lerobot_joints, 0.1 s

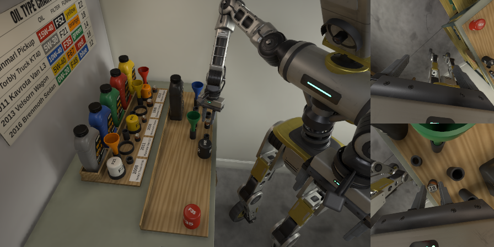R joints 41 105 -98 134 -130 34 14, 190 -371 54, 15 10 -98, 54 -84 0, 31. L joints 108 59 -82 124 -69 104 -112, 333 216 354, 0 0 -100, 0 -100 0, 110. Torso joints 478. Base. Camera 690 278 812, -36 -62 -69, -86 50 0
{"right_j1.pos": 41.4, "right_j2.pos": 104.9, "right_j3.pos": -97.6, "right_j4.pos": 134.1, "right_j5.pos": -130.3, "right_j6.pos": 34.4, "right_j7.pos": 14.1, "right_grip.pos": 28, "left_j1.pos": 107.7, "left_j2.pos": 58.9, "left_j3.pos": -81.8, "left_j4.pos": 123.7, "left_j5.pos": -69.0, "left_j6.pos": 103.9, "left_j7.pos": -112.0, "left_grip.pos": 100, "t1.pos": 478.1, "forward.pos": 0.0, "left.pos": 0.0, "turn_left.pos": 0.0}

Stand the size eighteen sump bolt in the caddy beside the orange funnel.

{"right_j1.pos": 41.4, "right_j2.pos": 104.9, "right_j3.pos": -97.6, "right_j4.pos": 134.1, "right_j5.pos": -130.3, "right_j6.pos": 34.4, "right_j7.pos": 14.1, "right_grip.pos": 0, "left_j1.pos": 107.7, "left_j2.pos": 58.9, "left_j3.pos": -81.8, "left_j4.pos": 123.7, "left_j5.pos": -68.9, "left_j6.pos": 103.9, "left_j7.pos": -112.0, "left_grip.pos": 100, "t1.pos": 478.1, "forward.pos": 0.0, "left.pos": 0.0, "turn_left.pos": 0.0}
